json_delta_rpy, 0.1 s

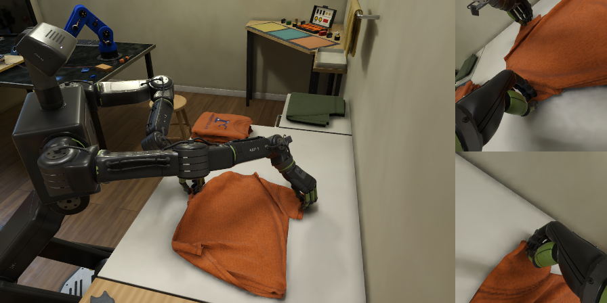R 714 -275 16, 1 -2 -100, 71 -70 2, 0, tips 17 45 120, 21 59 124, 4 58 123, -12 59 122, -28 60 110. L 380 -103 16, 0 0 -100, -98 21 0, 5, tips 15 -37 124, 21 -57 126, 4 -56 125, -13 -50 122, -28 -53 110. Base. Camera 219 -983 776, 26 79 -56, 94 -33 -2

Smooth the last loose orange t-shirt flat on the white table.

{"right": {"middle": {"middle_x": 0.0, "middle_y": -1.0, "middle_z": 0.2}, "ring": {"ring_x": 0.0, "ring_y": -1.0, "ring_z": 0.0}, "little": {"little_x": 0.0, "little_y": -1.3, "little_z": 0.0}}, "left": {"position": {"x": 0.2, "y": 0.0, "z": 0.7}, "grip": 0.00, "thumb": {"thumb_x": 0.0, "thumb_y": -1.5, "thumb_z": 0.1}, "index": {"index_x": 0.0, "index_y": 1.7, "index_z": 0.2}, "middle": {"middle_x": 0.0, "middle_y": 1.7, "middle_z": 0.0}}}
